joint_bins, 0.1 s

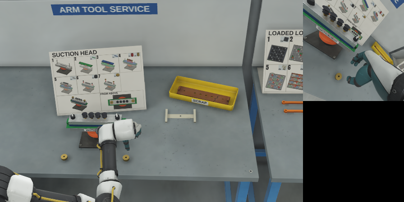R joints 4 54 99 49 -62 9, 467 -486 89, 0 0 -100, 100 -1 -1, 43, tips 15 18 124, 24 76 126, 7 76 125, -10 41 66, -21 39 59. Torso joints 404. Base. Camera -596 -686 1379, 71 6 -70, 4 -100 -5

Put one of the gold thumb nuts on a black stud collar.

121 125 129 123 134 129 114 128 128 128 128 128 128 128 128 128 128 128 128 128 128 128 128 128 128 128
